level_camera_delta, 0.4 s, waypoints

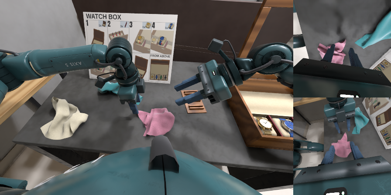R 101 278 257, -77 63 8, 9 -1 100, 48. L -38 367 284, 14 99 -2, 10 1 100, 44. Base. Head 6 49. Camera 430, 0 75 66, 100 0 0

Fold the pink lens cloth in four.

R504494498500500508503 L504510500500500500500 B500500500 E500500
